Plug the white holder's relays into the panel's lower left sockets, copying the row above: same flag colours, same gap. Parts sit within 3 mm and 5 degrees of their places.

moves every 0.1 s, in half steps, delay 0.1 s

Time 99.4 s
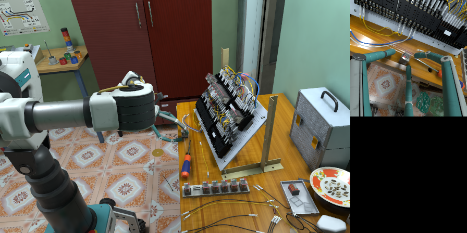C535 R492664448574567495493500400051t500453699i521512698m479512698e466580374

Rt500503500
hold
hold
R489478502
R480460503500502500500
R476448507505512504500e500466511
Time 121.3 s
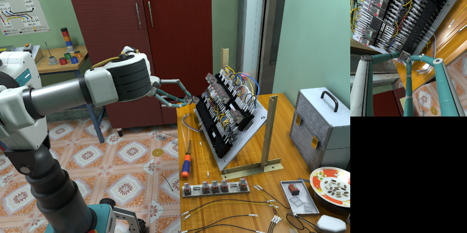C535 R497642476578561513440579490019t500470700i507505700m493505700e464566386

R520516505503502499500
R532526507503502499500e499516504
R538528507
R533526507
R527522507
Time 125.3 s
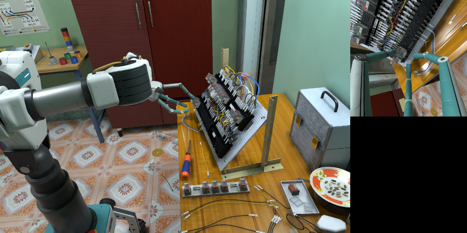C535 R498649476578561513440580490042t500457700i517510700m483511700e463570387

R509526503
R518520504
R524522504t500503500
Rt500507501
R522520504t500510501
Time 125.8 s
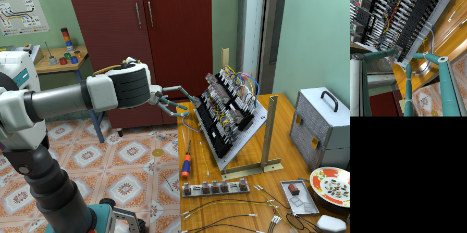C535 R498652476580559513442581491044t500455698i517510700m483511700e463573388

Rt500511503
Rt500511503
Rt500510503
hold
R510516501t500509501e503496492
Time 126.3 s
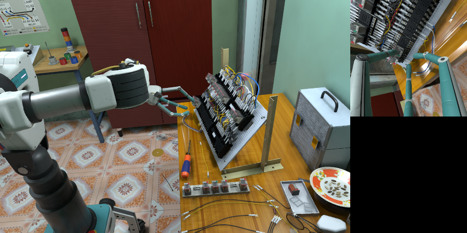C535 R498651476581556514444583492042t500458701i517510700m483511700e463573389

R494502500t500508500
R468482493495502513500t500508498
R438456483497504514500t500509496
R426434457505514515500t500499497
R439436426513530517500t500494500
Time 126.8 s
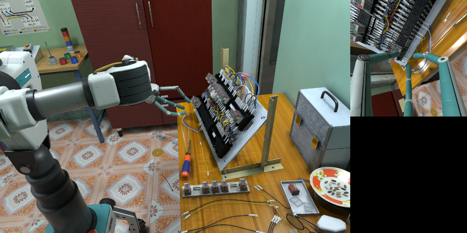C535 R493649475579561512440580491036t500466698i517510700m483511700e463571389

R473456402519546524500t500493502
R505476389522554527500e517510415
R523488387524558529500t500498501e514518405
R529494387524558529500t500499500e512520400
R533498389524558529500
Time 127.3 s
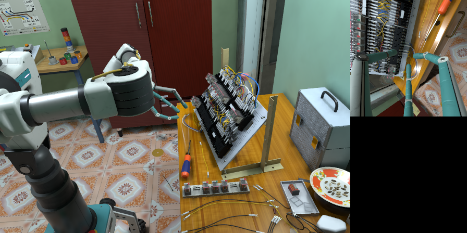C535 R489642454569573498430567523042t500458700i517510700m483511700e466569375

R533500387524558529500
R536498385524558529500
R536498385524558528500
R534498385524558528500
R536498385522558527500
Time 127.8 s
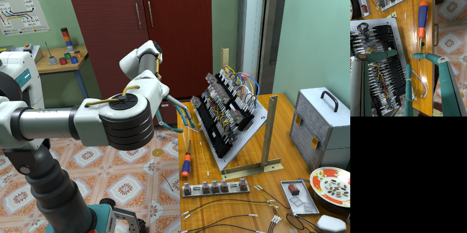C535 R496643430549586487435546561042t500458700i517510700m483511700e467575353

R536498385522558529500
R536498385524558529500
R535500383524558529500
R535500381524558528500
R535500381524558528500e460516408
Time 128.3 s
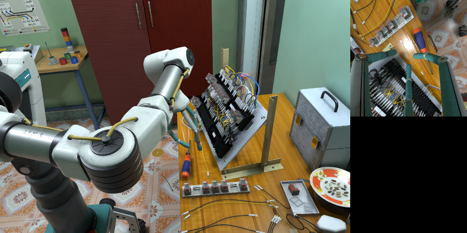C535 R502644406524596488459522589042t500458700i517510700m483511700e462580332

R535502383524556528500
R532516390523552525500
R527540404520546522500
R521556429513534517500
R513562458507522511500
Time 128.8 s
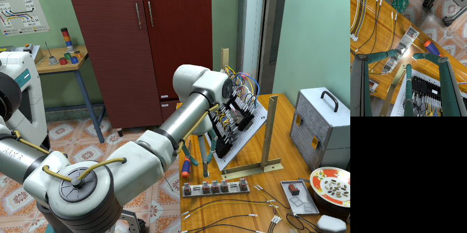C535 R507648385503600499492502600042t500458700i517510700m483511700e454584315

R504548482
R499530496
hold
hold
hold
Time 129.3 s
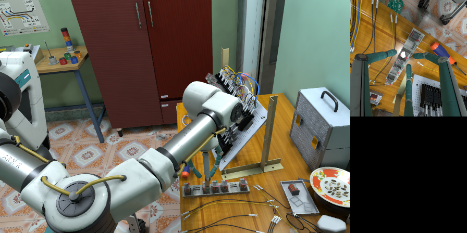C535 R508656381500600500499500600042t500458700i517510700m483511700e452589312

hold
hold
hold
R497496503
R498496506
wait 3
R497498501
hold
R497500501
R497512501
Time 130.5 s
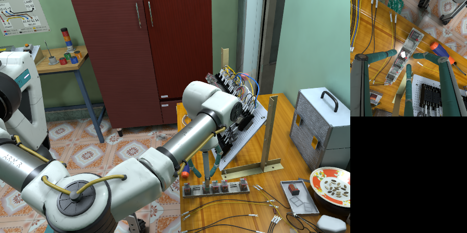C535 R508656381500600500499500600042t500458700i517510700m483511700e452589312

R497526501
R497536501
R497536501
R497526501
hold
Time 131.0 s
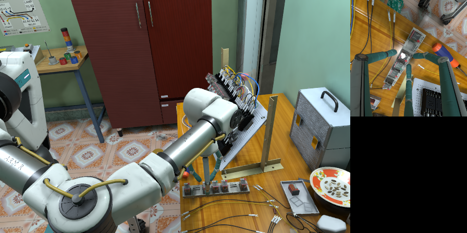C535 R508661381500600500499500600042t500458700i517510700m483511700e451591312

hold
hold
hold
Rt500513500i490494500m510494500
hold
hold
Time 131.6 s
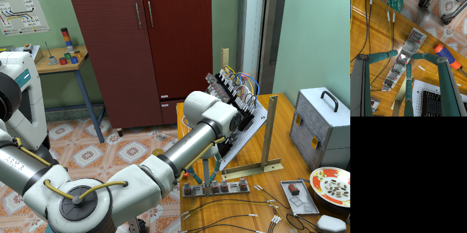C535 R508663381500600500499500600030t500465700i513508700m488508700e451592312

Rt500504499
Rt500507499i495496498m503497498
Rt500509499i494495497m504495497
Rt500511498i493493496m504494496
Rt500512498i492491495m505493496
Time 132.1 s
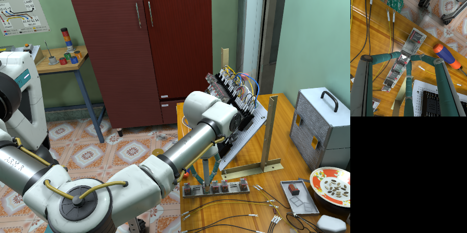C535 R508663381500600500499500600021t500470700i508506700m492506700e451592312

Rt500513497i492490495m505491496
Rt500514497i493489496m506490497
hold
hold
R499476504
R499450504501498498500
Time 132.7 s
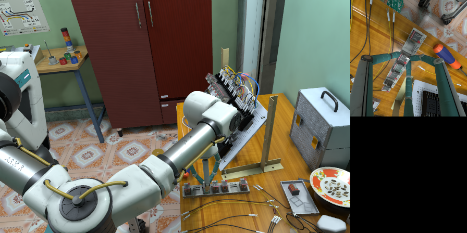C535 R508663381500600500499500600019t500470700i507505699m492505699e451592312

R496416511499494497500
R493396521494486494500
R488406547488472487500
R482432570482460479500
R478462586477450475500
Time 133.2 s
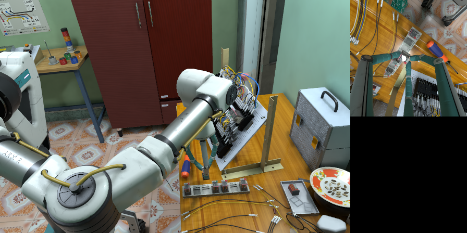C535 R508647385505600497490503599019t500470700i507505699m492505699e453585314

R479480590476446472500
R479488590476444472500
R476492591476442472500
R477494589476442472500
R477494589476442472500
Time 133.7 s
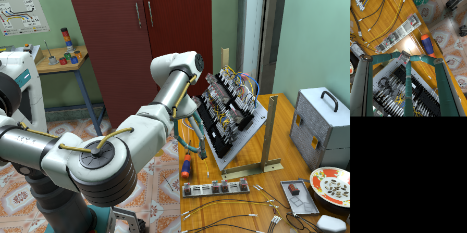C535 R505643402527595487456524587019t500470700i507505699m492505699e460580325

R477494589476444472500e522474563
R477494589476444471500e520472564
R478496588476444471500
R478496588476442471500
R478496586476442472500
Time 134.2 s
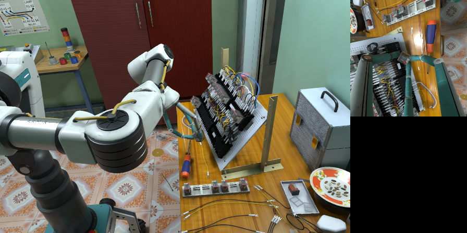C535 R502642419551585487434548558019t500470700i507505699m492505699e464575339

R478496586476442472500
R479496584476444472500
R478496586476444471500
R482496589476444471500
R482498593476444472500e503474563
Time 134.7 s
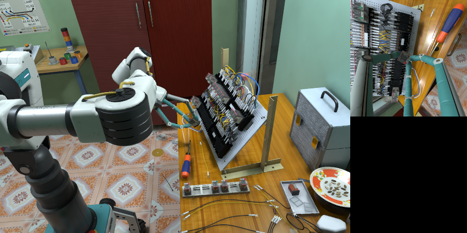C535 R500641437570572498430569520019t500470700i507505699m492505699e467571352

R486504601479450476500e503480571
R491506603483460481500e499488574
R497510594489474488500
R501508575494486494500
R501506547
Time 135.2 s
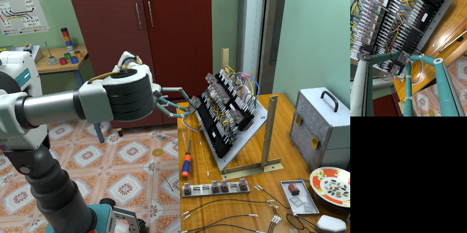C535 R499641457578561511439579491019t500470700i507505699m492505699e467567367

hold
hold
hold
hold
R504504501500496494500
R510510501500494489500
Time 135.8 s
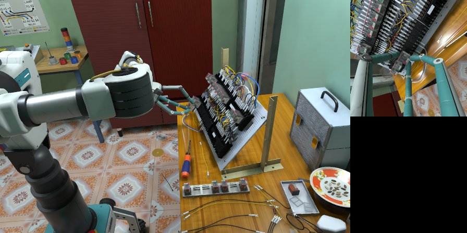C535 R499642462578561512440579490019t500470700i507505699m492505699e466568372

R522522504500494489500
R534530506
R538532507499498496500
R536528506
R525520507
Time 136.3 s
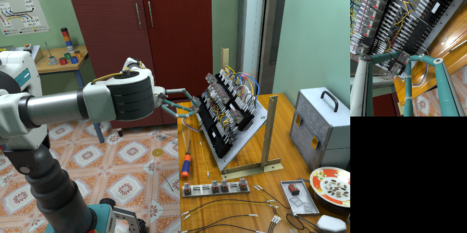C535 R504646462581557515444582488019t500470700i507505699m492505699e466571372

R517514506
R509506505
hold
hold
hold
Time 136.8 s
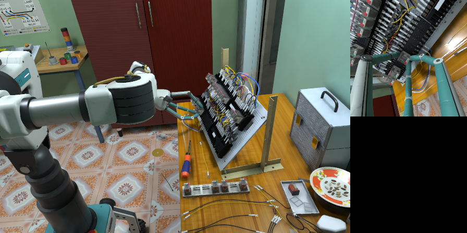C535 R508649463581556515445583488019t500470700i507505699m492505699e466573372

Rt500482500i512507500m488507500
Rt500481500i510506498m488507499
Rt500480500i509506497m489507498
Rt500493499i507504500m495503500
Rt500503500i502501502m500500501
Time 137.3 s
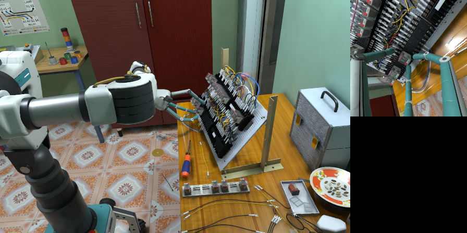C535 R508649463581556515445583488048t500450700i517511696m481511697e466573372

Rt500507500i500499503m502499502
Rt500507500m503498501
hold
hold
hold
R485488499501502504500
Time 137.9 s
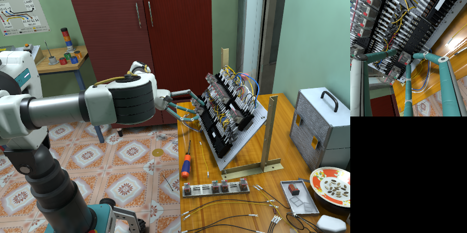C535 R508649463581556515445583488042t500457699i518510699m483510699e466573372

R472478496500504506500
R455482497501504509500e501488504
R448496497501504509500
R460518501
R478530501
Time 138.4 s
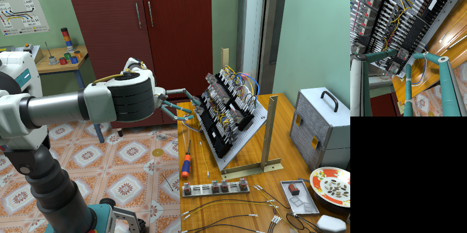C535 R501648462579560514441580490042t500457699i518510699m483510699e467572372

R497532503
R509526505
R515520505t500501500
R521522505t500503501
R522520504t500505501
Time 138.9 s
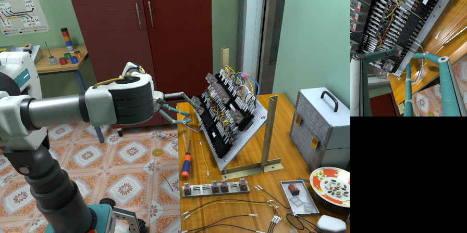C535 R500652462579559514441581490044t500455699i518510699m483510699e466575373

R520520503t500508502
R520518505t500509503
Rt500510503
Rt500509503
Rt500509502
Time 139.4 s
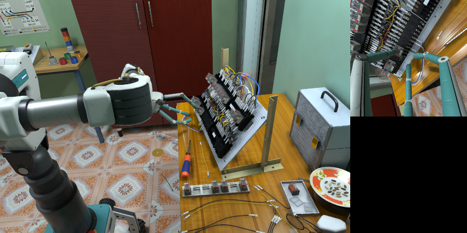C535 R500651462581557514444582491042t500458700i518510699m483510699e466576374

R509516503t500508501
R494504500t500507499
R468482493496502511500t500506497
R438456483498504512500t500506496e502468488
R428434458504514512500t500498497e503462473
